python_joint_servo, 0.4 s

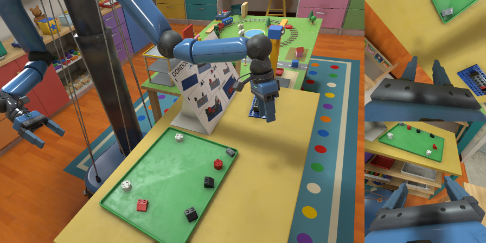R joints -1 -15 107 55 -72 81, 417 -38 139, 33 78 -53, 92 -15 35, 94. L joints 62 32 69 9 -87 43, 386 731 167, 25 15 -96, -93 -24 -28, 41. Torso joints 735. Base. Camera 1035 551 709, -76 -12 -64, -6 99 -12
right.servo_j([-0.014, -0.254, 1.875, 0.956, -1.251, 1.415])
right.gripper.move(0.094)
left.servo_j([1.091, 0.563, 1.213, 0.151, -1.522, 0.759])
left.gripper.move(0.041)
torso.move(0.735)
base.move(0.000, 0.000, 0.000)

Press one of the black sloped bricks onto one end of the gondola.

left.servo_j([0.943, 0.549, 1.238, 0.137, -1.505, 0.603])
